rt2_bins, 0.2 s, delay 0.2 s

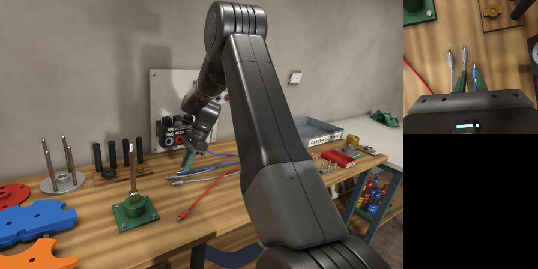R 651 -69 920, 0 36 -93, 100 -1 0, 20. Camera -17 212 1360, 82 -42 -39, -43 -90 7

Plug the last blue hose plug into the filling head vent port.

0 130 128 125 128 128 126 208
